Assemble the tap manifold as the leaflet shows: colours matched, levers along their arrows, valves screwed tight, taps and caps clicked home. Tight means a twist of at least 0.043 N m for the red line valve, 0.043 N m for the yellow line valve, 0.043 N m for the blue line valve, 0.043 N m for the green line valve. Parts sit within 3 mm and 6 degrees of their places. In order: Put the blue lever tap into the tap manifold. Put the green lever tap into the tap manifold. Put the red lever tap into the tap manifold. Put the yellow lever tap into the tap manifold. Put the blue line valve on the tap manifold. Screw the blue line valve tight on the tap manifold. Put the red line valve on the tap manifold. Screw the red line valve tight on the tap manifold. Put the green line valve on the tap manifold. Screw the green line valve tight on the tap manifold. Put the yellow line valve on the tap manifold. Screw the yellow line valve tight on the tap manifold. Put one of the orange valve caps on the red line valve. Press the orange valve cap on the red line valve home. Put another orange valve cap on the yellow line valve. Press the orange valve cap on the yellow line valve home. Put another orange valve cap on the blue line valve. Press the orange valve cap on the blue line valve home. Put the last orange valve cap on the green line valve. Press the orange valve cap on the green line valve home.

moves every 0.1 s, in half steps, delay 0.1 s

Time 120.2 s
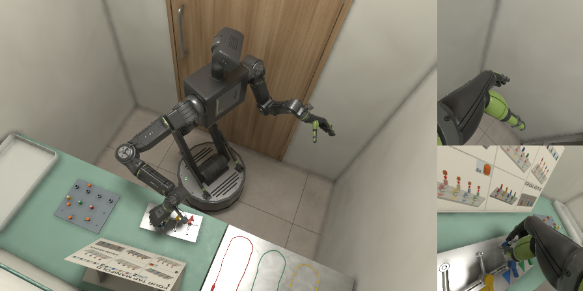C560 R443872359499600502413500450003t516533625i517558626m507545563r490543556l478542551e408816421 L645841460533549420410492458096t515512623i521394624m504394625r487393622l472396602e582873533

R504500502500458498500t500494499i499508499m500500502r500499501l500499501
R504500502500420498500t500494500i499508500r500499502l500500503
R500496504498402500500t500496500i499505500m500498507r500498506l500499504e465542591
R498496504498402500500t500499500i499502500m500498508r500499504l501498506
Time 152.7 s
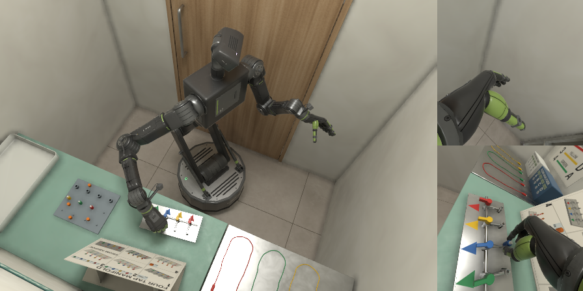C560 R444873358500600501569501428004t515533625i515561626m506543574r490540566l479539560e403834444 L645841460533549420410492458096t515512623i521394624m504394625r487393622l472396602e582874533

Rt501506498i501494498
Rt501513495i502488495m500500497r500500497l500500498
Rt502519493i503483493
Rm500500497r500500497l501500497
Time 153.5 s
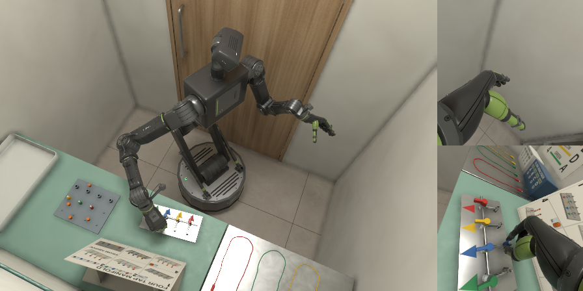C560 R443873358500600502558501418001t514535624i517558626m506544569r490540561l479540555e403835445 L645841460533549420410492458096t515512623i521394624m504394625r487393622l472396602e582874533

R500496502498542502500
R500498500500524502500t506518494m500500497r500501497l500501498
R500498500500510500500
R500496502500504500500
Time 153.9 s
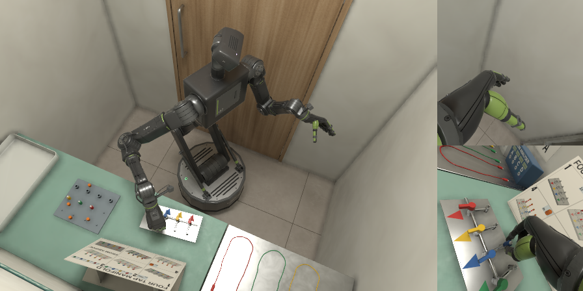C560 R444873358500600501536501407001t512535624i517558625m507544565r490540558l479540553e403836448 L645841460533549420410492458096t515512623i521394624m504394625r487393622l472396602e582874533

Rm500501498r500501499l500501499
hold
hold
R500496502500522500500t508518494r499501499
R498496502500540500500
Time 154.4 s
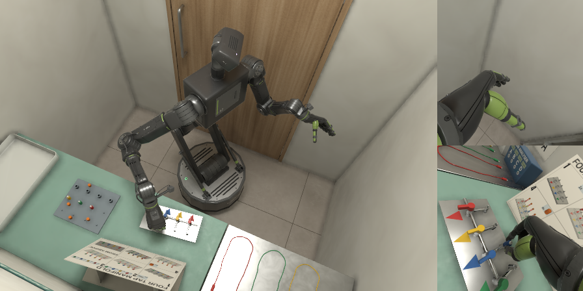C560 R444873358500600501535501406001t513535624i517558626m507545563r490541557l478541551e403837448 L645841460533549419410491458096t515512623i521394624m504394625r487393622l472396602e582874533

R500496502500534500500
R500498502500518500500
hold
Rt511518494r500501500
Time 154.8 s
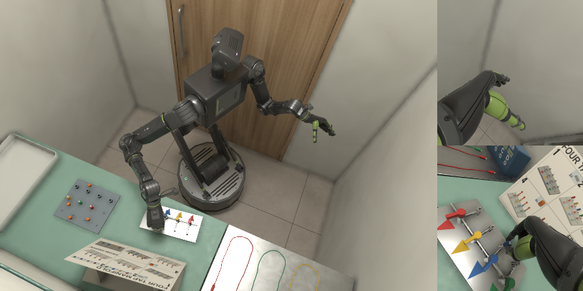C560 R444873358500600501513501401001t511535624i517557625m507545563r490542556l478541551e404838448 L645841460533549420410491458096t515512623i521394624m504394625r487393622l472396602e582874533

hold
R500496502500502502500
hold
Rt512518494
Rt509514496i500488496
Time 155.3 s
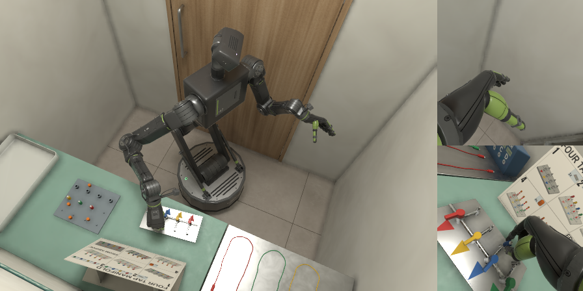C560 R444873358500600501513502401001t512535624i518557625m507545563r490543556l478541551e404838447 L645841460533549420410492458096t515512623i521394624m504394625r487393622l472396602e582874533

Rt503505499i500496499
R498494502t500499500i500501500
Rt499497500i501503500
R502490502t499495500i500504500
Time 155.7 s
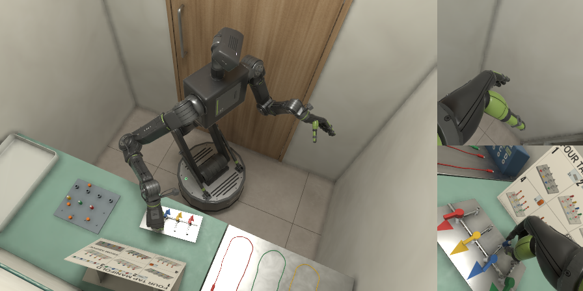C560 R443873358500600501512502401003t512534624i517559626m507545563r490543556l478541551e404838447 L645841460533549419410492458096t515512623i521394624m504394625r487393622l472396602e582874533

R502472502t501489499i499511499m500501503r500499502l500499502
R496454506t503491500m500500506r500498506l501498506
R466456515500498500500t503495500i499506500r500499504
R431466524500496500500i499502500m500500506l500499502e489496538
